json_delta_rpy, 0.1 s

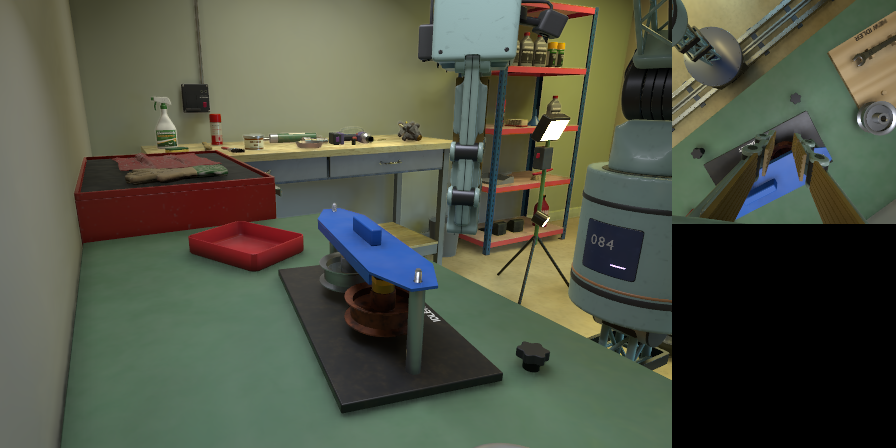R 747 178 184, 0 1 -100, 72 69 0, 34. Camera 1119 573 314, -43 -86 -28, -89 45 0

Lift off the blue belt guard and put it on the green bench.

{"arm": {"position": {"x": 10.4, "y": -18.6, "z": 2.6}, "rotation": {"roll": -0.1, "pitch": 0.1, "yaw": -8.6}}}
